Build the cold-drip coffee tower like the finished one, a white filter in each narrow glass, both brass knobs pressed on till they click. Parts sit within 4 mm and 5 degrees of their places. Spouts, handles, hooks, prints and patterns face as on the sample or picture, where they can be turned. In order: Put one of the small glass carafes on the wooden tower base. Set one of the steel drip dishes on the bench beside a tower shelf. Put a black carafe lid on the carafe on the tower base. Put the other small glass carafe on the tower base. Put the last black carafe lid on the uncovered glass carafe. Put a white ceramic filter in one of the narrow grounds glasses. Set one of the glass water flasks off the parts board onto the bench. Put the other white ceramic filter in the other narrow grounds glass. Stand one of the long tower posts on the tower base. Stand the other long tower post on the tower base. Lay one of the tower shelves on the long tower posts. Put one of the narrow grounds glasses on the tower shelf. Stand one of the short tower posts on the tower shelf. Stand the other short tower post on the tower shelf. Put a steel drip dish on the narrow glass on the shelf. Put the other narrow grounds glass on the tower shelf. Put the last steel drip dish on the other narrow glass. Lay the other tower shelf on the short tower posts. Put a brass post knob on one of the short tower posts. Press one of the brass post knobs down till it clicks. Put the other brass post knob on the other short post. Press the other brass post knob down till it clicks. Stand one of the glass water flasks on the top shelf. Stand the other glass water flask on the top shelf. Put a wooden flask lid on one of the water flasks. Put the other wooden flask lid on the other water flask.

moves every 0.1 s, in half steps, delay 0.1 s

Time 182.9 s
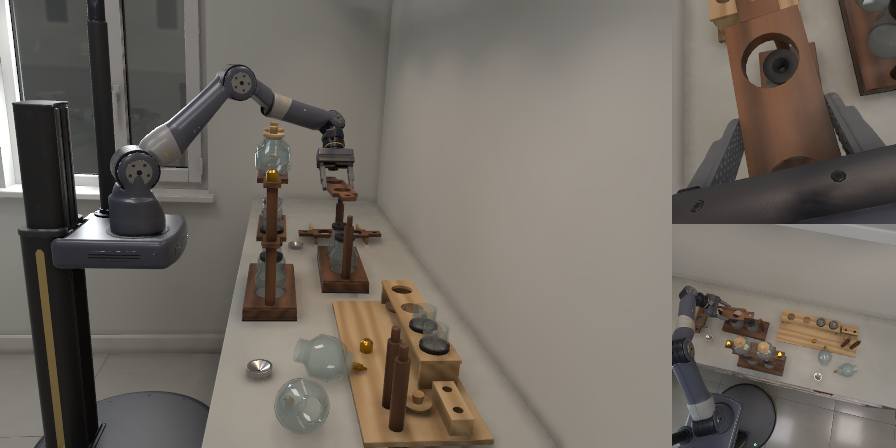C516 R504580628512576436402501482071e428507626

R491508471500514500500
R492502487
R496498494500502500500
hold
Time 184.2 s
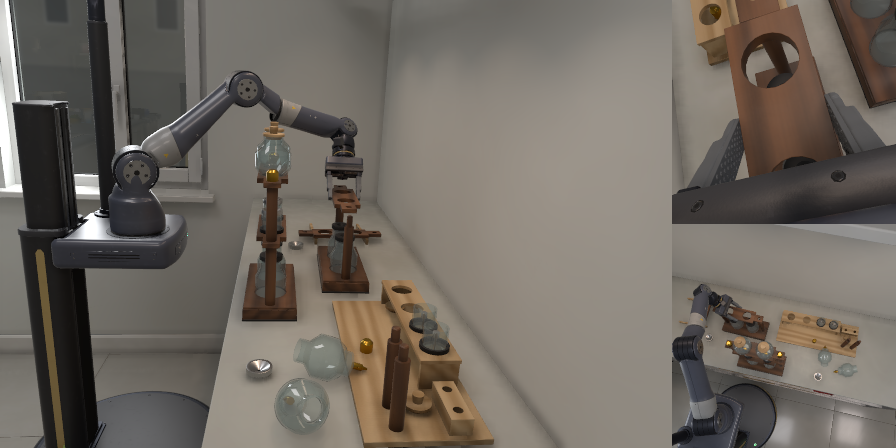C516 R509585617505577436400500492071e434511621

R499514497
R497518497
R497524497
R497528497
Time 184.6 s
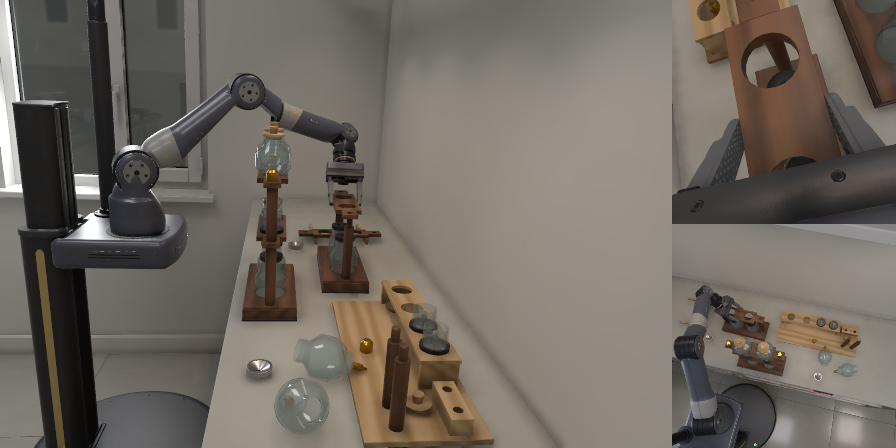C516 R510589616505577436400500491071e435513621

R497526497
R497520497
R497514497
hold
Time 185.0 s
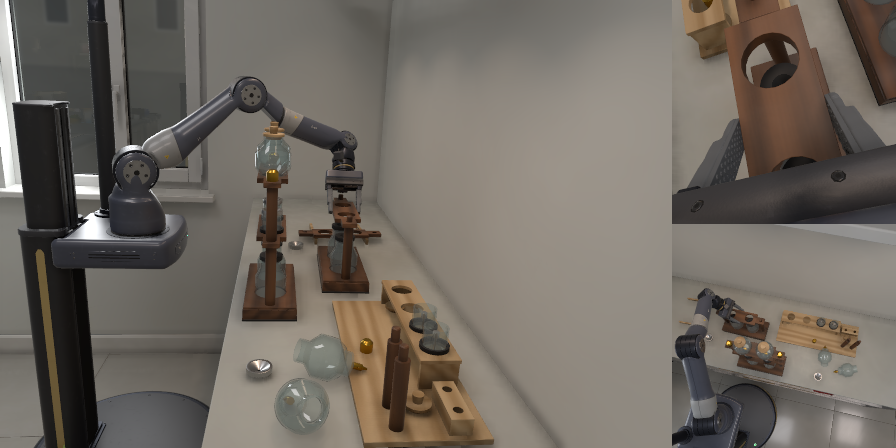C516 R510595616506577436400500491071e436515622

hold
R498506499500500500514
hold
R499502497
